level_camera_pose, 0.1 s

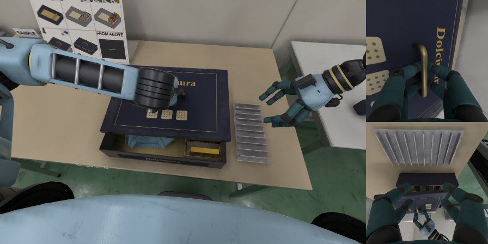R 248 364 247, -54 84 5, -9 0 -100, 60, tips 18 -38 131, 19 38 131, -19 38 131, -19 -38 131. L -44 389 340, 4 76 65, 6 -65 76, 0, tips 19 0 127, 19 -9 131, -19 -9 130, -19 0 127. Base. Head 6 60. Camera 535, 0 87 50, 100 0 0
R562591312446584505491500400060t500500500i500500500m500500500r500500500 L489597335504576565506435576000t500500500i500500500m500500500r500500500 B500500500 E500500

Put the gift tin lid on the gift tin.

L488597329505576565507434575000t500480486i500537472m500537472r500471476
